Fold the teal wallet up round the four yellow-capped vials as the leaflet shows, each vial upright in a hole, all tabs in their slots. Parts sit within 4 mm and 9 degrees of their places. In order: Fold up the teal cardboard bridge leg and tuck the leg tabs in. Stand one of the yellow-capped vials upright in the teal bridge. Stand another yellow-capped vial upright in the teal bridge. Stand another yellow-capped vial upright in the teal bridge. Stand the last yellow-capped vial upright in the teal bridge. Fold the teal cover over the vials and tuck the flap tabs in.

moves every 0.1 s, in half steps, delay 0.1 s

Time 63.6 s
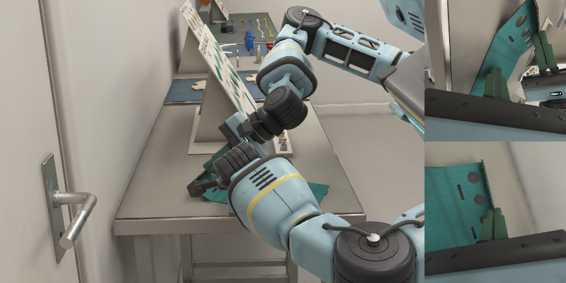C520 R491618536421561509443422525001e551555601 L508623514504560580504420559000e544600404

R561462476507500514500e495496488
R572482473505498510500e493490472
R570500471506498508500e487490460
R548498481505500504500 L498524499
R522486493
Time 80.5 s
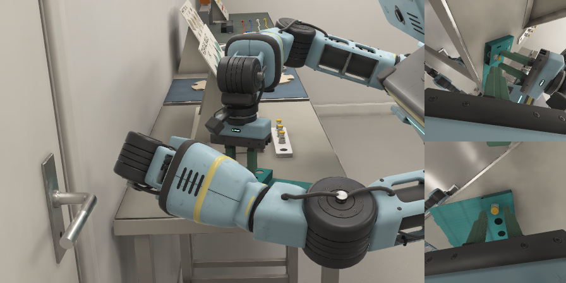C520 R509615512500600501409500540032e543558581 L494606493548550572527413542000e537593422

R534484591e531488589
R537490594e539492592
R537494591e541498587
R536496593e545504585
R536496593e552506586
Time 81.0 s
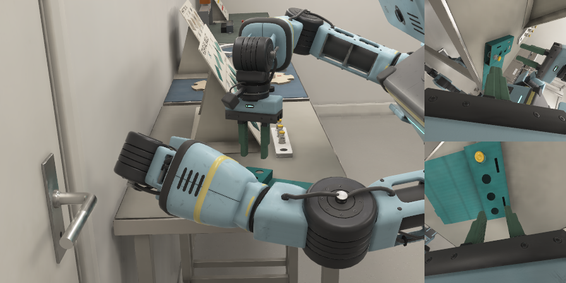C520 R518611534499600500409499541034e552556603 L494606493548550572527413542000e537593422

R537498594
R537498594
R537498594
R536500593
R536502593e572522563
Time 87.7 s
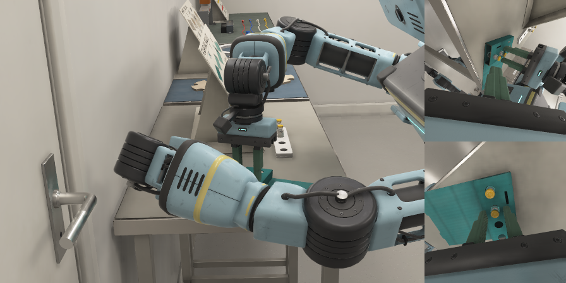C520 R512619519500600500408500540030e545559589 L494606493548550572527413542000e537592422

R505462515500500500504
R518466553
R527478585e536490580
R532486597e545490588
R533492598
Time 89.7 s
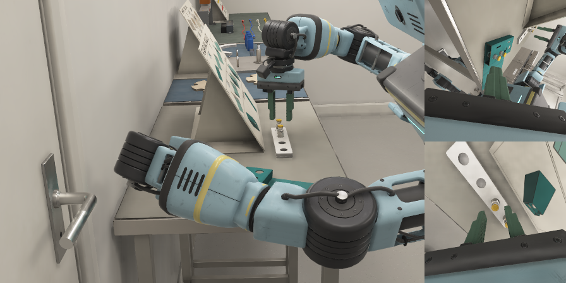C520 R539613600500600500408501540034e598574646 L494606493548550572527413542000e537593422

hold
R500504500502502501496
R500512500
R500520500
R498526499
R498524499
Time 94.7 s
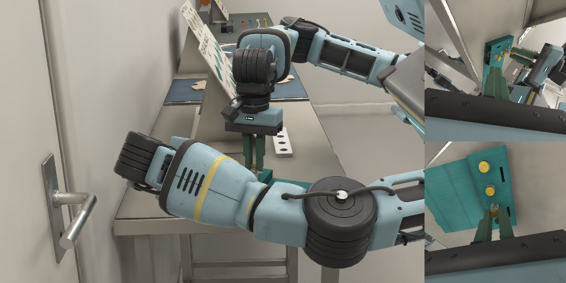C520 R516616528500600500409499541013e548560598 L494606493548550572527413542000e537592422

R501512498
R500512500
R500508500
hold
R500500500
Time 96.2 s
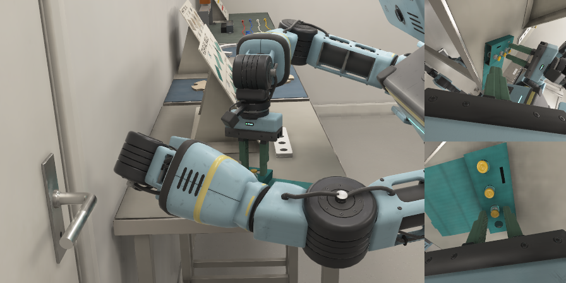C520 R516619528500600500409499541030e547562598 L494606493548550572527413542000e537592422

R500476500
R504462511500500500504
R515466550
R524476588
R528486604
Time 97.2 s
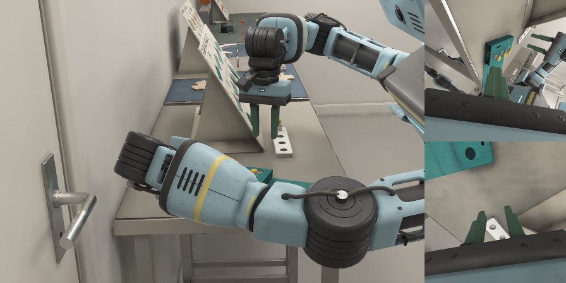C520 R526610563499600500409499541034e566562625 L494606493548550572527413541000e537592422

R527498603
R527500603
R529502603e581524547
R529502603
R528504604
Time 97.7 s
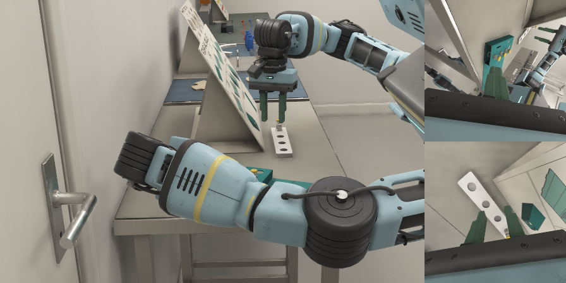C520 R534610591499600500409500541034e587570641 L494605493548550572527413541000e537592422

R526508598
R521512577
R515514553
R507510525
hold
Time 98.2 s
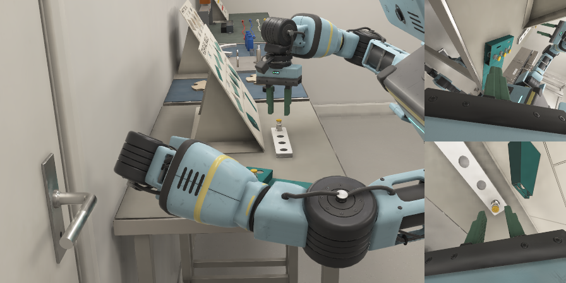C520 R539613612500600500409500541034e604577648 L494606493548550572527413542000e537592422

R500500500
hold
R500502500500500500496
R500510500498500499500
R501518498
R500526500
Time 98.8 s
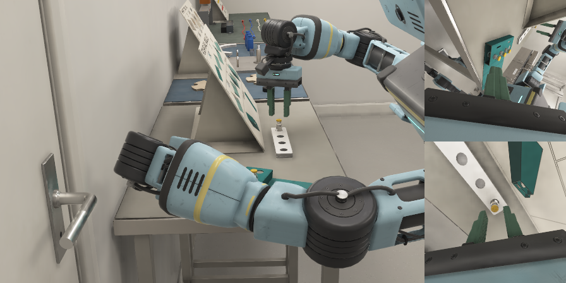C520 R539614612500600500409500540030e605578648 L494606493548550572527413542000e537592422

R500526500
hold
R500504500
R500500500500498500479
hold
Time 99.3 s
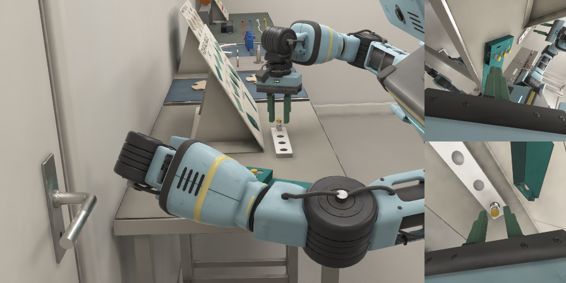C520 R539618612500600500409501540029e606579648 L494606493548550572527413542000e537592422

R500500500500500500500
hold
hold
R500480500500500500496
R500452497500500500504
R493444472
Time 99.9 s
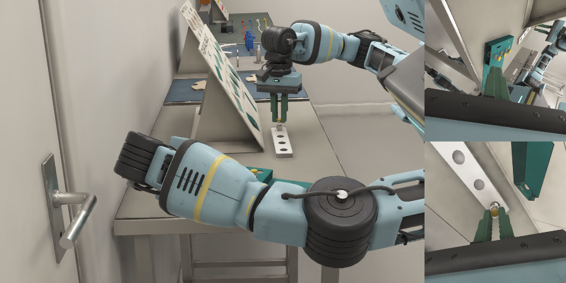C520 R539618612501600500408501540013e605579648 L494606493548550572527413542000e537592422

R485456439e452468485
R479472415e439462478
R476482407e432464472
R475490404e431462466
R475494404
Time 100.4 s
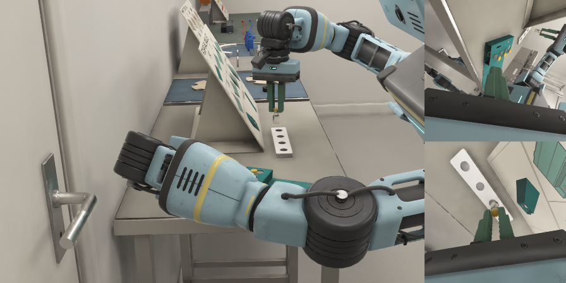C520 R535606596500600500408500540013e592571643 L494605493548550572528413541000e537592422

R475494404
R475496404
R475500404
R475502404
R475504404e438474437
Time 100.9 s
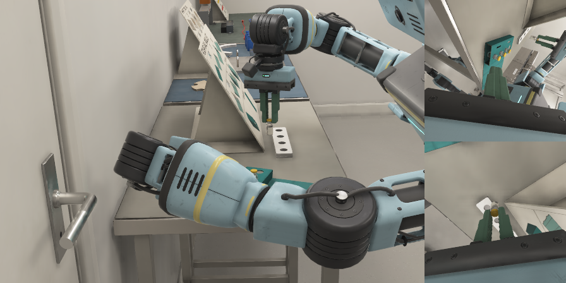C520 R529605569501600500408501540013e573563631 L494606493548550572528413542000e537593422

R475506404
R477510405
R477516408
R479522423
R487528446
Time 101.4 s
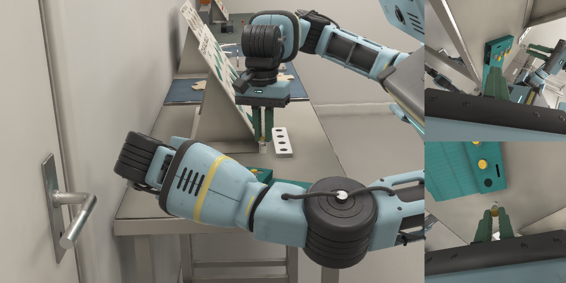C520 R522607543501600500408501540013e556558612 L494606493548550572527413542000e537592422

R493522472
R497508492
hold
R500500500
hold
R500502500
R500506500e501494498
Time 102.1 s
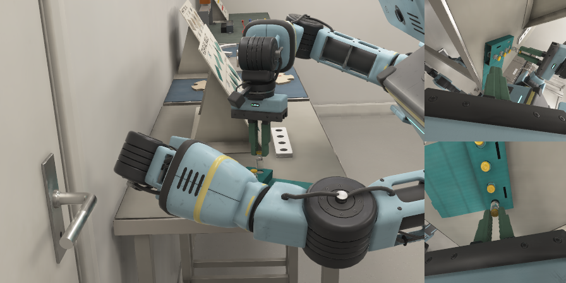C520 R520612536500600500408500540013e552560606 L494606493548550572528413542000e537592422

R500508500
R500510500
R500512500
R500512500
R500510500
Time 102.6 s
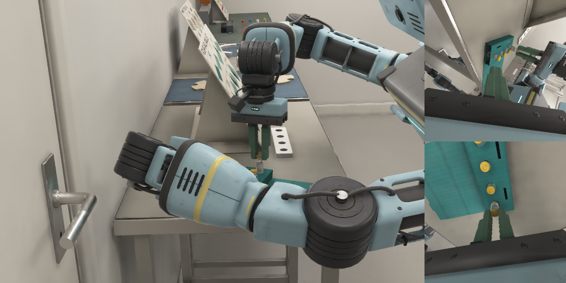C520 R520614536500600500408500540013e552560606 L494606493548550572527413542000e537592422

R500510500
R500512500
R499512502
R499512502
R500512500
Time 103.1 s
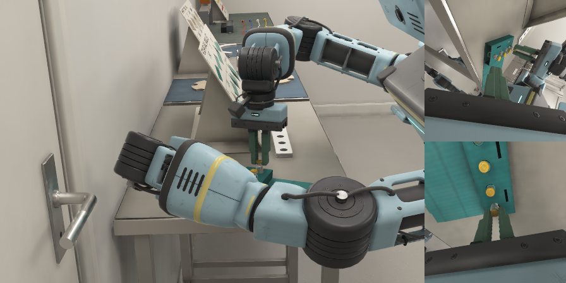C520 R520617536500600500408500540013e551561606 L494606493548550572527413542000e537592422

R501510498
R500506500
hold
hold
R500502500500500500517
hold
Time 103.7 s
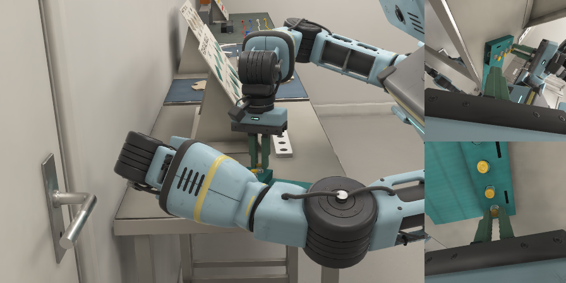C520 R520619536500600500408500540013e551562606 L494606493548550572528413542000e537592422

hold
hold
R500488500
R500468500
R513456488502500501516 L506502511
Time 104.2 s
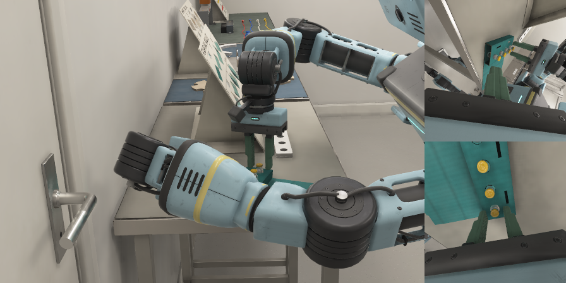C520 R520618536500600500408500540030e551562606 L494606493548550572527413542000e537592422

R535460467 L515504532
R553472448502500504500 L521506545
R560488444503500505500 L524508548
R563502441502500504500e490474457 L524510548
R561514439502500504500 L522512548
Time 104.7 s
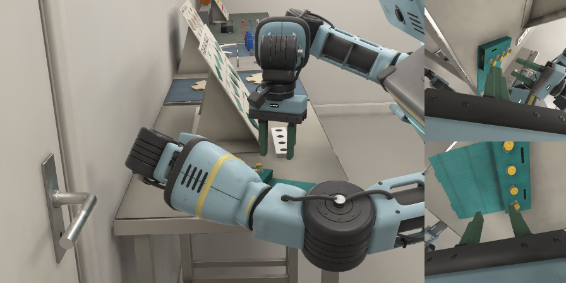C520 R530610526497600501408497540046e550555600 L498607501548550572527413542000e537595423

R559526442502500504500 L522516548
R555540447502500504500 L521518545
R543546460 L519518538
R527546476 L513520527
R512536489 L505518515e500504503
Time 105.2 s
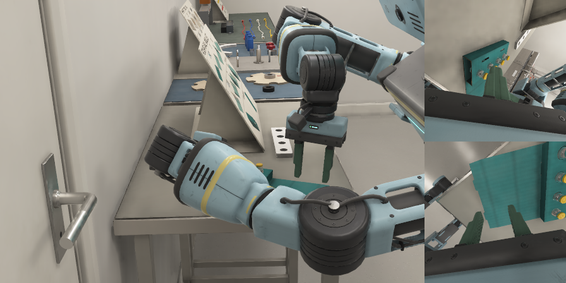C520 R545618512494600503409493540046e546553587 L504611513548550572527413542000e537599427

R503518497 L503508505
hold
hold
hold
R497510500 L498506499502500501500
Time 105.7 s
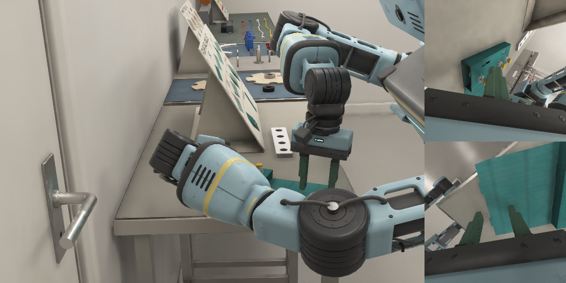C520 R546623511494600503409493540046e545555585 L505613515548550572527413542000e537599427

R497520500 L498514499
R497522500 L498522499
R498518499 L500522500
R500510500 L500514500
L500506500
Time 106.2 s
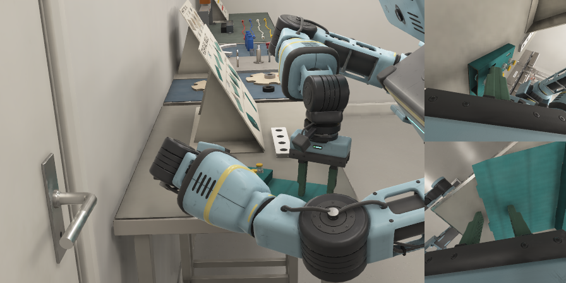C520 R546626511494600503409493540046e544557585 L505616515548550572528413541000e537602427

hold
hold
R493504502e503492500 L500512500
R486502507e503494508 L501516498
R483500507 L501518498
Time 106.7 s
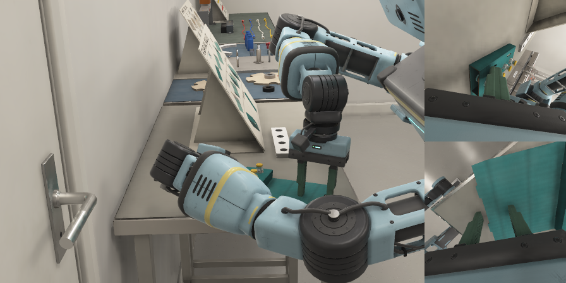C520 R545626511494600503409494540046e544557585 L505617515548549573528413540000e537602427

R488498505
R493494502
R496490502
R500494500
R503502497
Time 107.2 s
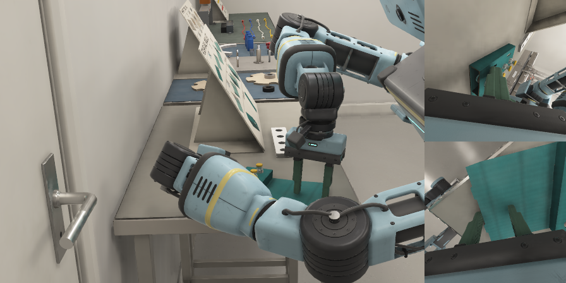C520 R544625512494600503409494540047e545557586 L505617515548548573528412540000e538602427

R501506498
R496506502
R493504505500502500500
R493500502
R493494502
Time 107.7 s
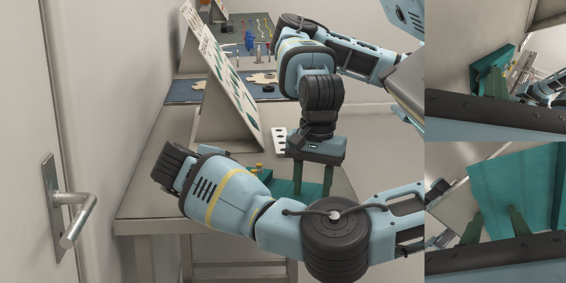C520 R544626512494600503409493541047e545557586 L505617515548548574527412540000e538602427

R493490502
R493484502
R493478502500500503500
R489470504498500509500
R485464505497500516500
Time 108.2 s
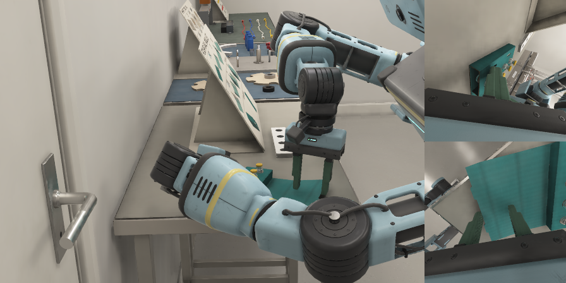C520 R543622512493600502409493540047e545556586 L505617515548548574527412540000e538602427

R479460508496498523500
R474460512493496529500
R470466513489496530500
R470472513489496530478
R482482508493496520500
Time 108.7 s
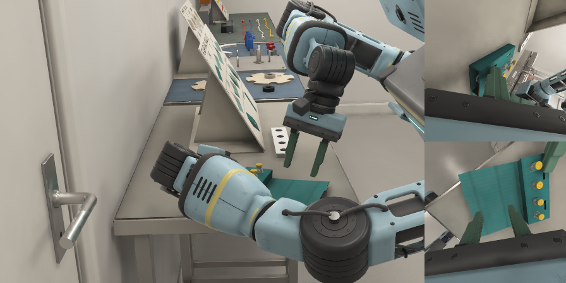C520 R537612514471595495412475539046e550550593 L505617515548548574527412540000e538602427

R497494500495498512460e502504510
R511502494498498506471
R517506493
R511504494
hold
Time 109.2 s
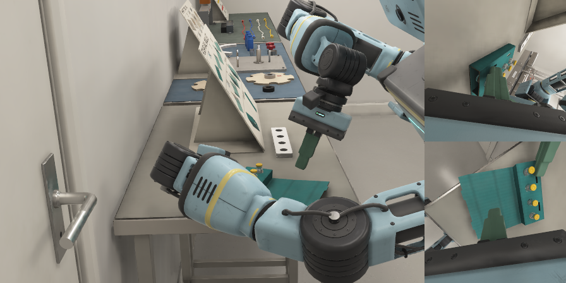C520 R539611514463592491413469538000e551549595 L505617515548548574527412540000e538602427

hold
R499502502
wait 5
R496500499
hold
R498502499
hold
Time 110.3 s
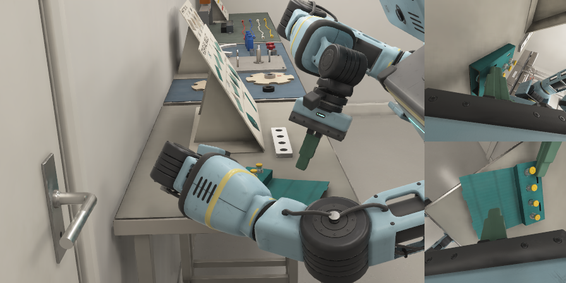C520 R539611514463593491413469538000e550549594 L505617515548548574527412540000e538602427

hold
R512516492505502488540
R526534486509504478540 L500520500
R526544486511506475540
R521548492511504475500
R515542495511504475500
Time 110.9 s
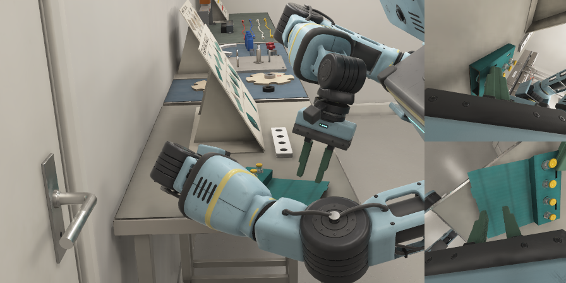C520 R543617511475597498411478539035e547552588 L505617515548548574527412539000e538602427

R508532499510504477500
R502522501505502486500
R495516503e498506499
R492510503
R489504504
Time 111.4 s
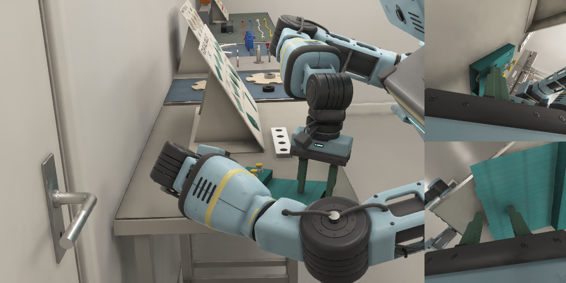C520 R545625511490599504409489540046e544557584 L505617515548548573527412539000e537603427

R489500504
R492500503
R495500503
hold
hold
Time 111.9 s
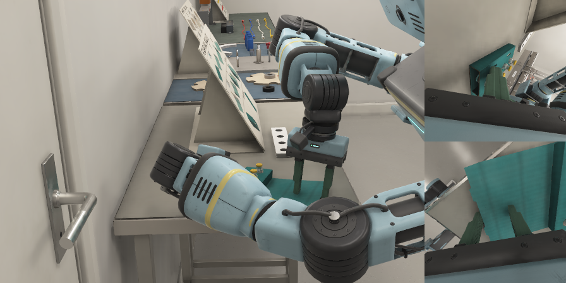C520 R544625512490599504409489540047e544558585 L505617515548548574527412539000e537603427

R495496503
R493492502500502497500
R492486503
R492482503498500499500
R489474504497500503500
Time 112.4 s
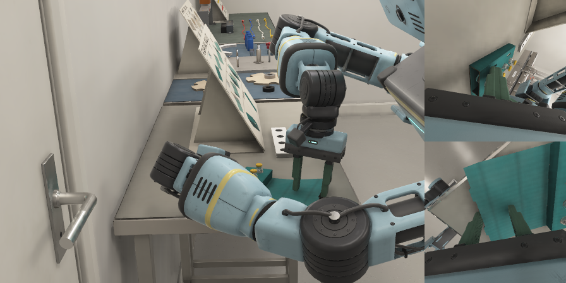C520 R543623512492600504409491541047e544557586 L505617515548548574527412539000e537603427

R485468505496500510500
R479462508493498520500
R475462510492496527500
R470466513491496532500
R470472513489496530477e523476534
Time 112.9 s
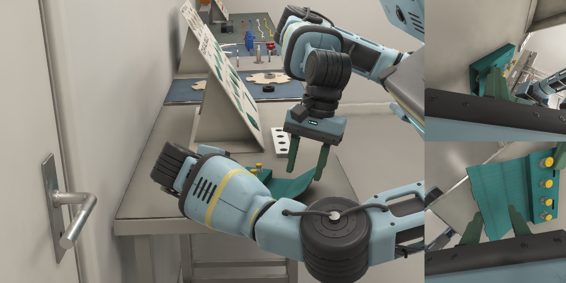C520 R540615513480598499410482540047e548553591 L505617515548548574527412539000e537603427

R481482510491496522500e517484526
R496494502495498512460
R508502497498500506469
R515506492
hold
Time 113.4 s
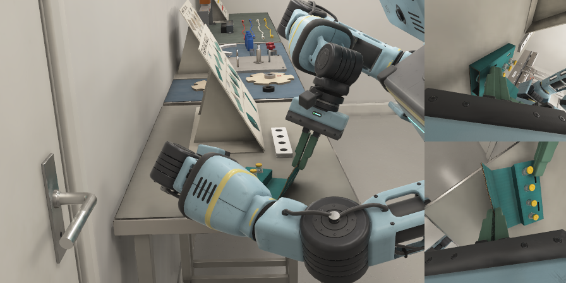C520 R538611514464593492413469539002e551550595 L505617515548548574527412539000e538603427

R503502497
hold
R500500500
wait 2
R501502498493500486500
R503506497487500473500
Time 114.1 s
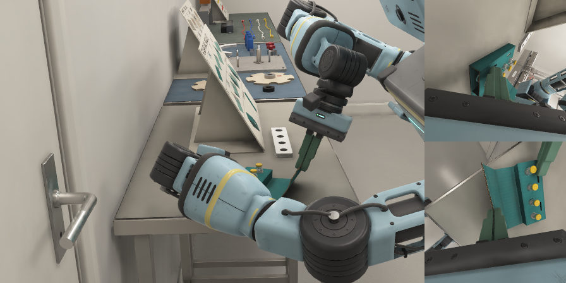C520 R539612514463593492413469539001e550549594 L505617515548548573527412539000e537603427

R501508498485500466500
R504510498484500467500
R508516497484500467500
R512520495487500467500
R510522495487500470500
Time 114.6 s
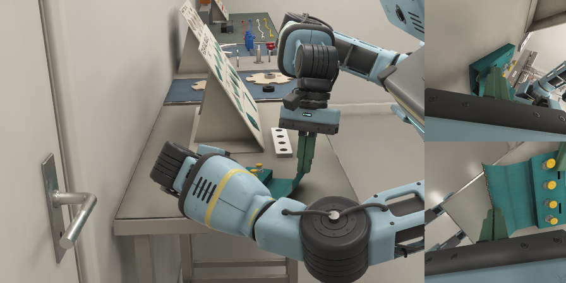C520 R540614513490597480409499541001e549559601 L505617515548548573527412539000e537602427

R508520497488500471500
R505516497488500474500
R504516498488500474500e499532513
R504516498490502475500e499528510
R503516497492502479500
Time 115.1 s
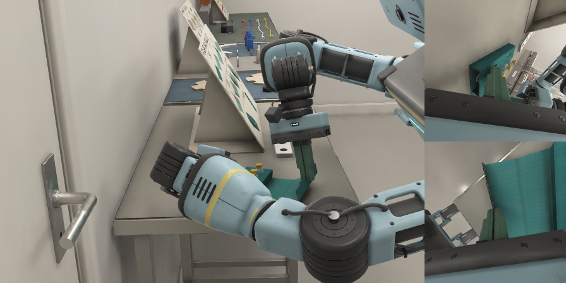C520 R542618512513594470411525539001e548569605 L505617515548548573527412539000e538602427

R501516498492500482500
R501514498490500481500
R501512498490500478500
R501512498490500478500
R500512500490500475500
